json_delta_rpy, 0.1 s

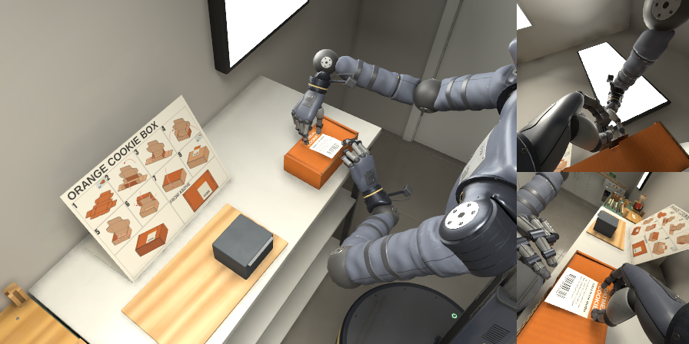R 550 -147 937, -19 3 -98, 18 98 0, 27, tips 13 17 125, 14 76 126, 7 43 74, -10 40 66, -22 39 59. L 432 -137 957, 88 -45 -13, -12 5 -99, 23, tips 15 -28 124, 24 -66 126, 6 -66 125, -10 -40 66, -22 -39 60. Base. Camera 156 757 1962, 35 -53 -78, -85 -53 -2

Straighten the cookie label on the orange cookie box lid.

{"right": {"position": {"x": -1.4, "y": 0.2, "z": 8.4}, "thumb": {"thumb_x": 0.5, "thumb_y": 1.0, "thumb_z": -0.1}, "index": {"index_x": 0.5, "index_y": -1.0, "index_z": -0.1}}, "left": {"position": {"x": -2.5, "y": 18.5, "z": 5.1}, "rotation": {"roll": 0.8, "pitch": 0.9, "yaw": 0.0}, "grip": 0.37, "thumb": {"thumb_x": 0.0, "thumb_y": 2.0, "thumb_z": 0.0}, "index": {"index_x": 0.0, "index_y": -1.9, "index_z": 0.0}, "middle": {"middle_x": 0.0, "middle_y": -1.8, "middle_z": 0.0}}}
